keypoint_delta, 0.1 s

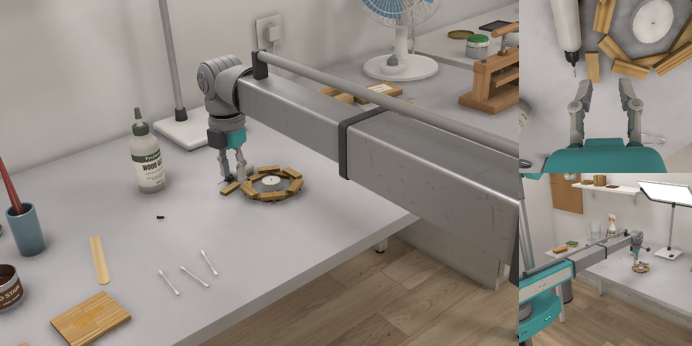R -96 535 982, 0 100 -1, 79 0 -61, 30. Camera 581, -4 48 88, 100 8 0

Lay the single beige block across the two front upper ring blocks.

R479500497500501499499501497
